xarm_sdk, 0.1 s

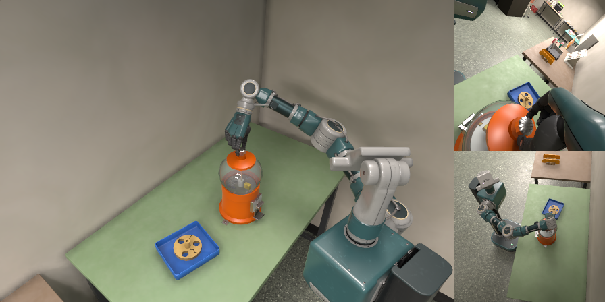R 588 -43 1173, 0 -1 -100, -45 89 -1, 17, tips 15 24 125, 15 68 126, 6 43 74, -10 40 66, -21 39 60. Base. Camera -162 555 1910, 64 -46 -61, -59 -81 -1
arm.set_servo_cartesian([588.4, -43.2, 1173.3, -179.7, -0.1, -153.1])
arm.set_gripper_position(150)
arm.move_thumb(15.2, 23.9, 124.9)
arm.move_index(14.9, 68.4, 125.5)
arm.move_middle(6.4, 43.2, 73.9)
arm.move_ring(-9.9, 40.2, 65.8)
arm.move_little(-21.2, 39.0, 59.7)
base.move(0.0, 0.0, 0.0)

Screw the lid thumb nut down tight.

arm.set_servo_cartesian([588.1, -43.5, 1173.6, -179.2, 0.0, -154.1])
arm.set_gripper_position(2)
arm.move_thumb(16.2, 40.8, 119.9)
arm.move_index(16.9, 54.3, 120.5)
arm.move_middle(6.4, 43.2, 70.9)
arm.move_ring(-9.9, 40.2, 62.8)
arm.move_little(-21.2, 39.0, 57.7)
base.move(-0.2, 0.0, 0.0)
